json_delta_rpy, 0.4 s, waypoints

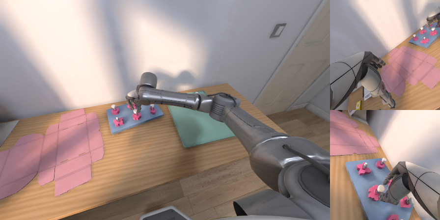R 684 16 90, 0 0 -100, 73 69 0, 17, tips 15 27 134, 17 74 136, 7 48 69, -11 45 63. L 380 500 325, 0 0 -100, -100 0 0, 104, tips 9 10 133, 25 -112 135, 7 -113 135, -11 -113 131. Base. Head -15 44. Camera 133 -19 595, 69 -18 -70, -26 -97 0

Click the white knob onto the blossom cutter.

{"right": {"position": {"x": 0.9, "y": -0.2, "z": 6.2}, "thumb": {"thumb_x": -0.4, "thumb_y": -0.5, "thumb_z": 0.0}, "index": {"index_x": 0.0, "index_y": 0.1, "index_z": 0.0}, "middle": {"middle_x": 0.0, "middle_y": -0.3, "middle_z": 6.0}, "ring": {"ring_x": 0.0, "ring_y": -1.5, "ring_z": 7.6}}, "left": {"position": {"x": -0.1, "y": -0.1, "z": 0.0}}, "base": {"forward": -0.1, "left": 0.1, "turn_left": 0.0}}
